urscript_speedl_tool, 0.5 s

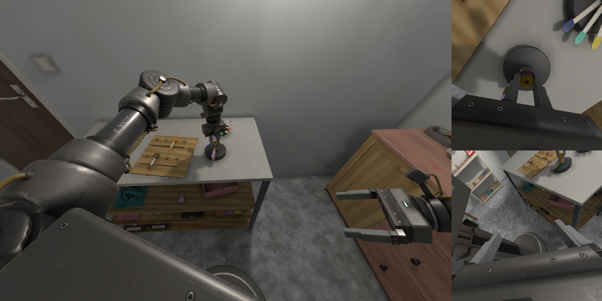R 307 386 156, -79 56 24, 43 24 87, 110. L -58 550 599, 0 100 1, 90 0 44, 27. Camera 632, 0 72 70, 100 0 0

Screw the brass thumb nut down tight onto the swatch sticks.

speedl(in_tool([0.000, 0.000, 0.000, 0.00, 0.00, 0.00]), a=5) # right
rq_move(0) # right
speedl(in_tool([0.000, 0.000, 0.010, 0.00, 0.00, 0.12]), a=5) # left
rq_move(207) # left
